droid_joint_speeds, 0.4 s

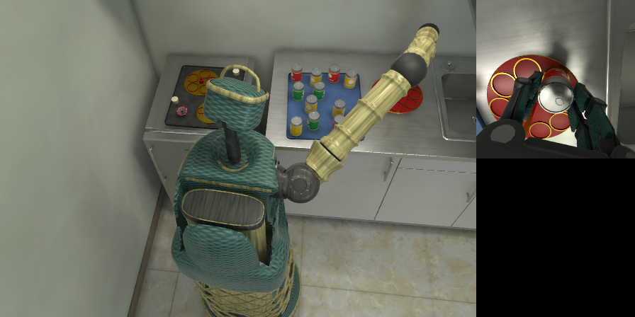R joints 129 36 3 64 -27 -62 6, 847 -653 100, 0 0 -100, -35 -94 0, 51. Torso joints 654. Base. Camera -691 -262 1602, 52 18 -83, 21 -98 -8

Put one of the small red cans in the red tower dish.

[-0.01, 0.00, 0.00, -0.01, 0.00, 0.00, 0.00, 0.41, 0.000, 0.000, 0.000, 0.000]
